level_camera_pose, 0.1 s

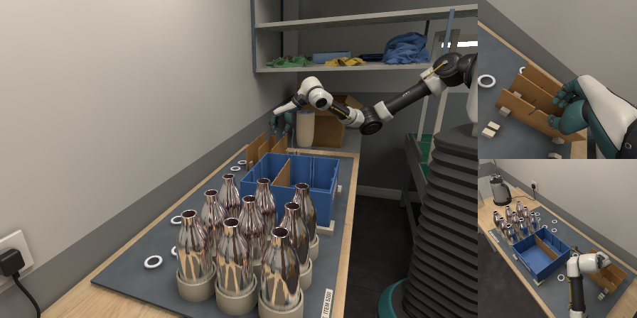R 156 339 1187, -11 99 5, -92 -12 38, 22, tips 15 28 124, 21 65 126, 4 65 125, -12 65 122, -28 68 109. Base. Camera 1409, -2 36 93, 100 5 0
R539585547489599505408488538022t500500500i500500500m500500500r500500500l500500500 B500500500

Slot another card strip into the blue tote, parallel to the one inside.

R540588551489599504409488539022t500499500m500501500r500501500
